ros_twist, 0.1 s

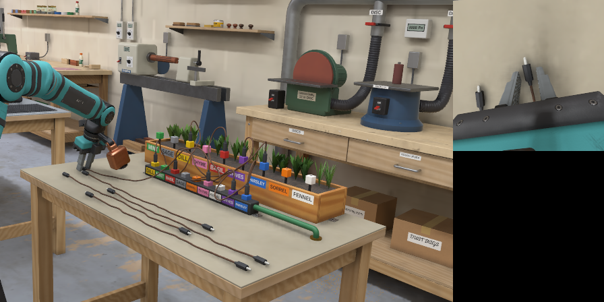R 792 361 15, -1 36 -93, 100 2 0, 29. Camera -398 -1068 505, 81 55 -22, 57 -82 6

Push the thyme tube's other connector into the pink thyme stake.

twist: {linear: {x: 0.000, y: 0.000, z: 0.000}, angular: {x: 0.00, y: 0.00, z: 0.00}}
gripper: {position: 0.002}
